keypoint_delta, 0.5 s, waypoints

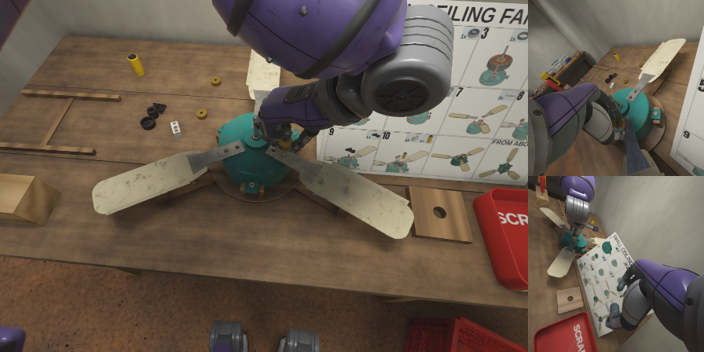R 440 146 163, 1 100 0, -60 0 80, 16, tips 17 25 106, 17 69 108, 6 44 74, -10 40 66. L 38 344 256, -1 100 0, 88 1 -47, 18, tips 15 -31 123, 24 -64 125, 5 -64 125, -10 -43 56. Base. Head 6 61. Camera 469, 0 88 48, 100 0 0

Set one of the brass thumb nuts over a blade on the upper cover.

R500500500502500496497500503t500500500i500500500m500500500r500500500 L500512500487500507513500493t502487496i499507498m501507497r500500500 B500500500 E500500
